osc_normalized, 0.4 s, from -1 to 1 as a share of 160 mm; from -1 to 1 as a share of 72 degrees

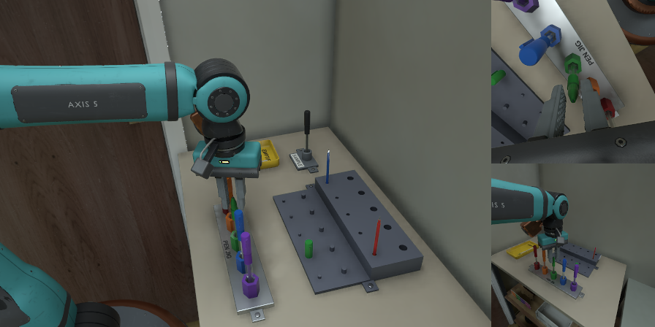R 423 0 131, 0 0 -100, -93 38 0, 19. Camera 363 -569 597, 13 82 -56, 97 -21 -8

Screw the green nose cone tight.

[0.006, 0.000, 0.001, 0.001, 0.001, 0.002, 0.86]
